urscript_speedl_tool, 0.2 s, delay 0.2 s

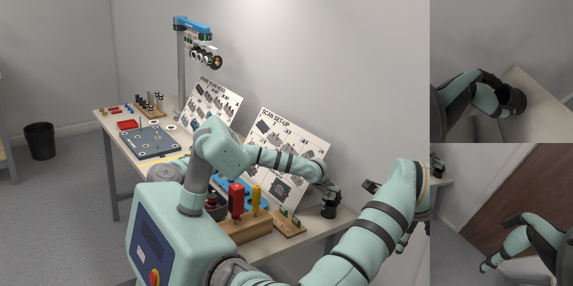R 409 541 637, 0 100 1, 87 0 50, 81, tips 13 -10 103, 18 89 104, 3 90 105. L 442 901 1256, 0 100 0, -87 0 -50, 45, tips 13 -11 105, 19 -69 105, 4 -69 105. Base. Camera 1746, 1 46 89, 100 -1 0

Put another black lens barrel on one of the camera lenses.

speedl(in_tool([0.000, 0.000, 0.000, 0.00, 0.00, 0.00]), a=5) # right
rq_move(0) # right
set_thumb([0.000, 0.000, 0.000]) # right
set_index([0.000, 0.000, 0.000]) # right
set_middle([0.000, 0.000, 0.000]) # right
speedl(in_tool([-0.006, 0.027, -0.121, -0.01, -0.01, 0.04]), a=5) # left
rq_move(159) # left
set_thumb([0.000, 0.000, 0.000]) # left
set_index([0.000, 0.000, 0.000]) # left
set_middle([0.000, 0.000, 0.000]) # left
set_base([0.000, 0.000, 0.00])
